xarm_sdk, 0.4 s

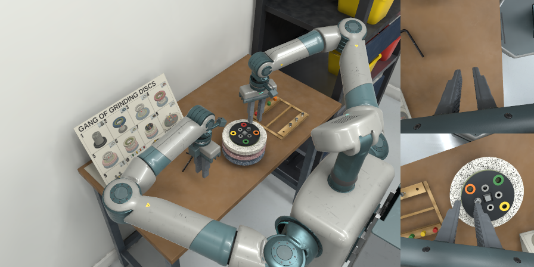R 492 -277 162, 0 0 -100, 51 86 0, 26. L 494 40 146, 0 0 -100, -100 7 0, 22. Base. Camera -75 694 1275, 45 -51 -73, -77 -64 -2
right.set_servo_cartesian([492.5, -276.9, 162.0, 179.7, 0.0, 149.5])
right.set_gripper_position(176)
left.set_servo_cartesian([493.7, 39.6, 146.5, 179.9, -0.1, -94.2])
left.set_gripper_position(145)
base.move(0.0, 0.0, 0.0)

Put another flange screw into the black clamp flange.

right.set_servo_cartesian([458.3, -370.6, 193.1, 180.0, 0.2, 183.3])
left.set_servo_cartesian([493.1, 39.0, 146.8, 179.9, -0.1, -94.2])
base.move(0.1, -0.1, 0.0)
